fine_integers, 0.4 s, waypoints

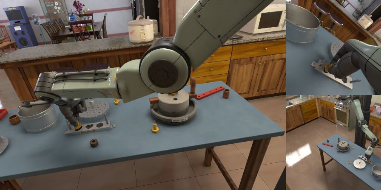R 269 661 60, 4 3 -100, 97 25 5, 0, tips 20 43 148, 22 69 150, 8 54 76, -14 52 68. Camera -235 251 479, 85 19 -49, 17 -98 -9
26915,66085,6037,19070,24768,837,0,1994,4269,14804,2159,6915,14982,804,5411,7588,-1352,5164,6756

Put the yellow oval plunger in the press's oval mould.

27011,66111,5050,19070,24764,834,0,2240,5879,14291,2471,5250,14350,801,5426,7600,-1351,5173,6759
